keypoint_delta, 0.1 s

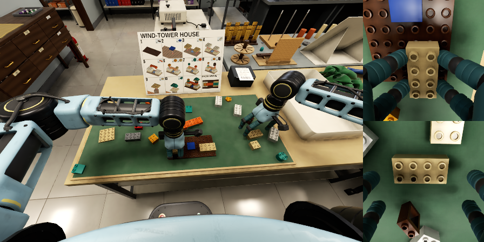R 309 479 314, 0 100 0, -96 0 -27, 88, tips 18 -52 131, 19 52 131, -19 52 131, -19 -52 131. L -25 488 221, 0 100 1, 6 1 -100, 24, tips 19 19 130, 19 -21 131, -19 -21 131, -19 20 131. Base. Head -4 54. Camera 533, 0 81 59, 100 0 0

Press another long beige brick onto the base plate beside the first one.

R500500500503500501495500499t500500500i500501500m500500500r500499500 L500500500498500516500500486t500470485i500545468m500547466r500455468 B500500500
